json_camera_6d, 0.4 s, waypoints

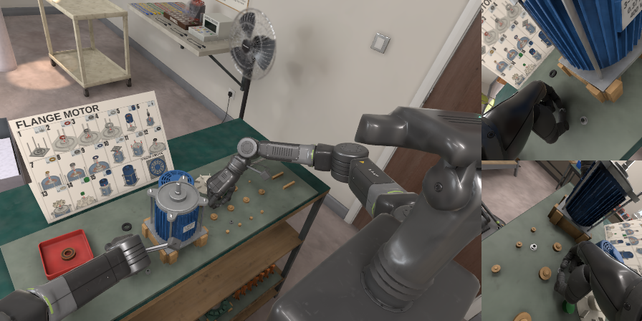R -72 151 1068, -17 76 62, -75 31 -59, 1, tips 18 35 106, 18 58 108, 6 44 71, -10 40 63, -21 39 57. L -293 279 853, -17 77 62, 43 62 -66, 0, tips 17 -35 105, 19 -56 107, 6 -43 71, -10 -40 63, -22 -39 57. Base. Camera 1664, 17 -76 -62
{"right": {"position": [-0.072, 0.151, 1.068], "rotation": [0.641, 0.567, -0.518, -0.748, 0.309, -0.588], "gripper": 0.001, "thumb": [0.018, 0.035, 0.106], "index": [0.018, 0.058, 0.108], "middle": [0.006, 0.044, 0.071], "ring": [-0.010, 0.040, 0.063], "little": [-0.021, 0.039, 0.057]}, "left": {"position": [-0.293, 0.279, 0.853], "rotation": [0.890, -0.156, 0.429, 0.426, 0.624, -0.655], "gripper": 0.000, "thumb": [0.017, -0.035, 0.105], "index": [0.019, -0.056, 0.107], "middle": [0.006, -0.043, 0.071], "ring": [-0.010, -0.040, 0.063], "little": [-0.022, -0.039, 0.057]}, "base": [0.000, 0.000, 0.000]}

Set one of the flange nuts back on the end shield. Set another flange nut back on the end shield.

{"right": {"position": [-0.071, 0.143, 1.062], "rotation": [0.641, 0.567, -0.518, -0.748, 0.309, -0.588], "gripper": 0.000, "thumb": [0.018, 0.037, 0.105], "index": [0.019, 0.055, 0.107], "middle": [0.006, 0.044, 0.068], "ring": [-0.010, 0.041, 0.062], "little": [-0.021, 0.040, 0.055]}, "left": {"position": [-0.291, 0.272, 0.847], "rotation": [0.889, -0.156, 0.430, 0.426, 0.624, -0.655], "gripper": 0.000, "thumb": [0.017, -0.037, 0.105], "index": [0.018, -0.056, 0.106], "middle": [0.006, -0.043, 0.069], "ring": [-0.010, -0.041, 0.061], "little": [-0.021, -0.040, 0.055]}, "base": [0.000, 0.000, 0.001]}
